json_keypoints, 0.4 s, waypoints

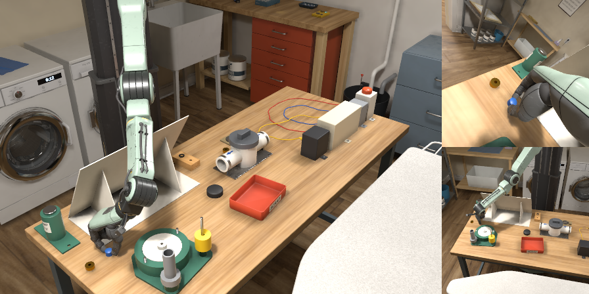R 537 -326 870, 0 0 -100, -79 -61 0, 6, tips 19 39 149, 21 76 150, 8 54 77, -13 50 69. Base. Camera 1539 -531 1819, -73 43 -53, 51 86 -1
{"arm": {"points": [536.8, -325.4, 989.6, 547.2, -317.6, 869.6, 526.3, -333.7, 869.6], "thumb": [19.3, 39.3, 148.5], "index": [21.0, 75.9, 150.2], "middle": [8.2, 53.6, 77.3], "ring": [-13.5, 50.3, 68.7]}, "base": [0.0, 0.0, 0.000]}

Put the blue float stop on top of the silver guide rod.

{"arm": {"points": [540.5, -324.1, 1023.5, 548.1, -318.1, 903.5, 532.4, -330.6, 903.6], "thumb": [21.3, 46.3, 146.5], "index": [21.4, 69.1, 148.1], "middle": [8.1, 53.1, 77.8], "ring": [-13.5, 51.3, 67.7]}}
